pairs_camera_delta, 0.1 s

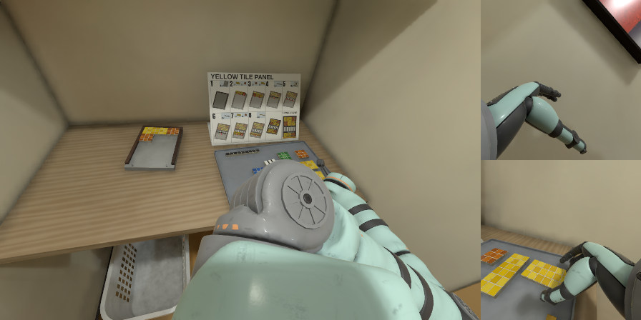R 307 78 728, -22 11 97, 97 -8 23, 41, tips 13 3 105, 13 76 105, 5 36 62. L -398 479 30, -62 -67 40, 68 -21 71, 81, tips 13 10 103, 18 -89 104, 3 -89 105. Base. Head -78 41. Camera 1401, 10 -74 -67

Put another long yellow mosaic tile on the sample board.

R: position x=+1 y=+0 z=+4 grip=-1 thumb thumb_x=+0 thumb_y=+0 thumb_z=+0 index index_x=+0 index_y=+0 index_z=+0 middle middle_x=+0 middle_y=+0 middle_z=+0 | L: position x=+0 y=+0 z=+0 | base forward=+0 left=+0 turn_left=+0.0 | head pan=+0.1 tilt=+0.0
